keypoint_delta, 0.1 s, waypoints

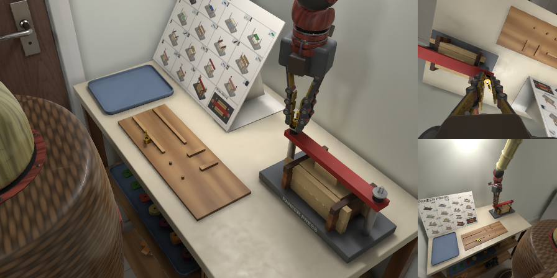R 181 568 722, 0 100 0, -84 1 54, 16. Camera 732, 0 66 75, 100 0 0

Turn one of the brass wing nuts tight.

R500499500521501476478501526
